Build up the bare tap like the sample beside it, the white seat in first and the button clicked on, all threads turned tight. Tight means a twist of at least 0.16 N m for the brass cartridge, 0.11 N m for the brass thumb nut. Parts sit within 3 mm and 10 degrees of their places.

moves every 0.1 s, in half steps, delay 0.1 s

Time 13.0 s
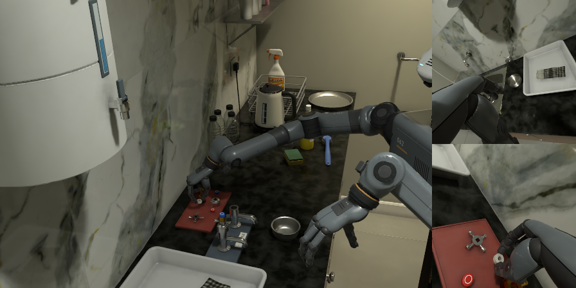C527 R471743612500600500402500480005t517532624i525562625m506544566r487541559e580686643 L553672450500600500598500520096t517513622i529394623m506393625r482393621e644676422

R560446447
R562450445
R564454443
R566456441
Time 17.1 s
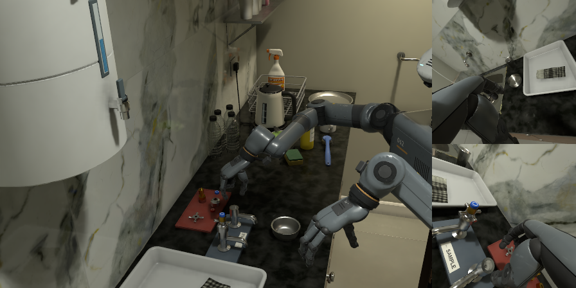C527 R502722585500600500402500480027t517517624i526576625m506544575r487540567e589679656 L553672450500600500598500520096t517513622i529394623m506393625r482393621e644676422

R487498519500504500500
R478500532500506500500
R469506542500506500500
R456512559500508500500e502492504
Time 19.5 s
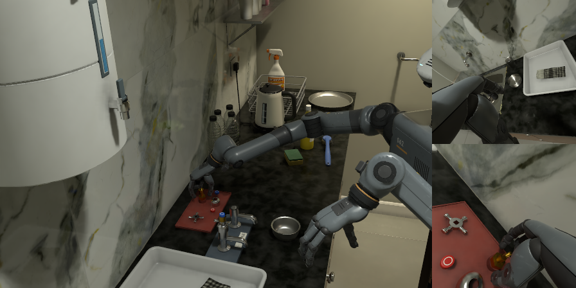C527 R472749627501600500400501501027t517517624i526576625m506544575r487540567e583688647 L553672450500600500598500520096t517513622i529394623m506393625r482393621e644676422

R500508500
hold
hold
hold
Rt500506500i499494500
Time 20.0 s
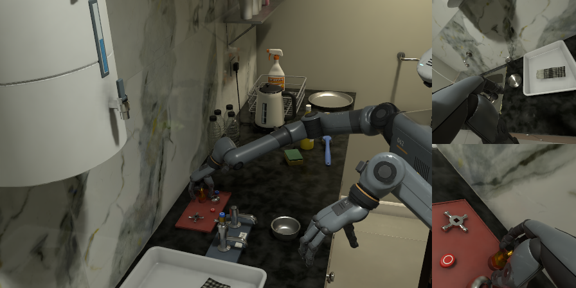C527 R471750627500600500400500501026t516517624i526576625m506544575r487540567e583688646 L553672450500600500598500520096t517513622i529394623m506393625r482393621e644676422

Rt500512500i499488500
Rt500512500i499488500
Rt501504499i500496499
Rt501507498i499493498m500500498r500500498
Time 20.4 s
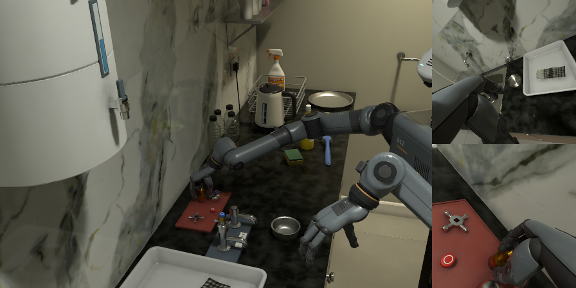C527 R471751627500600500400500501012t516526624i525566625m506544575r487540567e583688646 L553672450500600500598500520096t517513622i529394623m506393625r482393621e644676422

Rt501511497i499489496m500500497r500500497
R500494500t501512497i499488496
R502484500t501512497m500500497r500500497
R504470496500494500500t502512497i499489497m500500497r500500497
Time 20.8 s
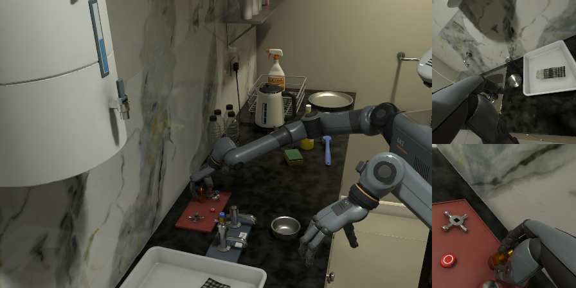C527 R471750627500600500400500501009t516528623i525564624m506544572r487540564e583688646 L553672450500600500598500520096t517513622i529394623m506393625r482393621e644676422

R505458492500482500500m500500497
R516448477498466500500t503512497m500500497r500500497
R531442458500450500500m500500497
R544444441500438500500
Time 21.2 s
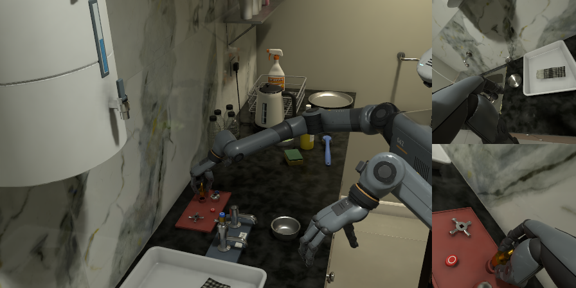C527 R473742625500600500401500487009t515528623i525564625m506544569r487540561e584684650 L553672450500600500598500520096t517513622i529394623m506393625r482393621e644676422

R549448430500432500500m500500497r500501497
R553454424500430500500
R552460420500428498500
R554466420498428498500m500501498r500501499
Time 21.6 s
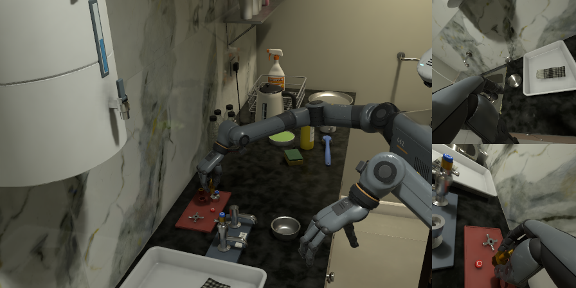C527 R483731610499600501419500442009t515529623i525564625m506544565r487541558e587679654 L553671450500600500598500520096t517513622i529394623m506393625r482393621e644676422

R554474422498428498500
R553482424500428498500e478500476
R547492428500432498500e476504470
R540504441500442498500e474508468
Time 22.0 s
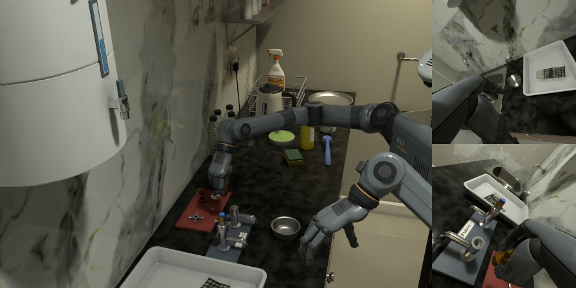C527 R494725593500600500460500408009t515529623i525564625m506545563r487542557e583678650 L553671450500600500598500520096t517513622i529394623m506393625r482393621e644676422

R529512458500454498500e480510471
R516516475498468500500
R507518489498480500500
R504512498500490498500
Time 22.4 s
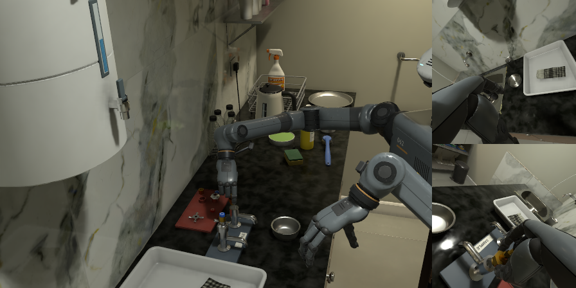C527 R501727583500600500495500400009t515529623i525564625m506545563r487542557e579681645 L553672450500600500598500520096t517513622i529394623m506393625r482393621e644676422

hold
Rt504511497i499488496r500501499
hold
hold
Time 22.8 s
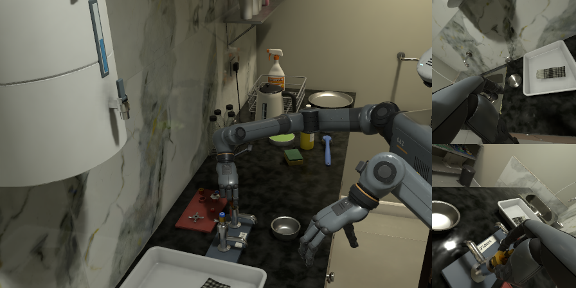C527 R501728583501600500500500400010t516529623i525564625m506545563r487542557e578681643 L553672450500600500598500520096t517513622i529394623m506393625r482393621e644676422

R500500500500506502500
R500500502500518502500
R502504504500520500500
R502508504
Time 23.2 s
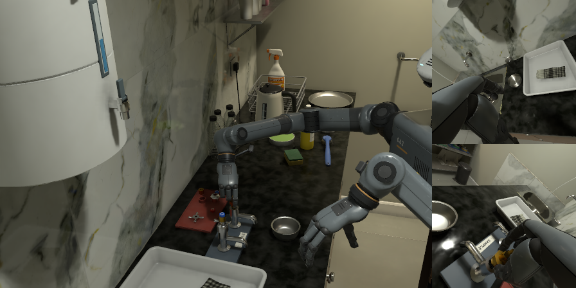C527 R501728583500600500494500400010t517528623i525564624m506545563r486543556e580681645 L553672450500600500598500520096t517513622i529394623m506393625r482393621e644676422

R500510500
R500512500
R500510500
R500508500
